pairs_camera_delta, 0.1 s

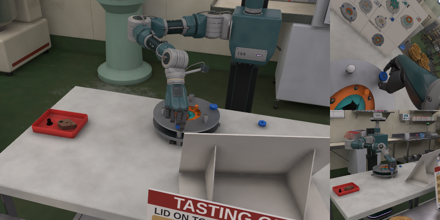R 53 50 1127, -2 85 53, 8 53 -85, 20, tips 15 23 124, 15 71 125, 6 43 74, -10 41 66, -21 39 59. Base. Camera 718, 2 -85 -52

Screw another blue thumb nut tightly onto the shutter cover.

position x=+0 y=+0 z=+0 rotation rx=+0.1 ry=-2.8 rz=-1.7 grip=+1 thumb thumb_x=+0 thumb_y=-1 thumb_z=+0 index index_x=+0 index_y=+1 index_z=+0 middle middle_x=-1 middle_y=+0 middle_z=+0 ring ring_x=+0 ring_y=+0 ring_z=-1 little little_x=-1 little_y=+0 little_z=-1 | base forward=+0 left=+0 turn_left=+0.0
